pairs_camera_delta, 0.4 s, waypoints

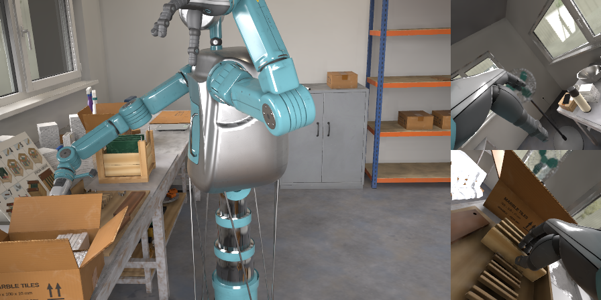R -531 227 1424, 2 100 2, -7 2 -100, 17, tips 15 31 125, 24 63 126, 6 63 126. L -89 -193 811, -30 94 -15, 44 27 85, 96, tips 15 12 123, 21 -106 124, 4 -106 125. Base. Camera 666, -3 -96 -27

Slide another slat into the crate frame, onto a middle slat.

R: position x=-1 y=+5 z=+6 rotation rx=+0.2 ry=+0.3 rz=+0.5 thumb thumb_x=+0 thumb_y=+0 thumb_z=+0 index index_x=+0 index_y=+0 index_z=+0 middle middle_x=+0 middle_y=+0 middle_z=+0 | L: position x=+0 y=+0 z=+0 thumb thumb_x=+0 thumb_y=+0 thumb_z=+0 | base forward=+0 left=+0 turn_left=+0.0
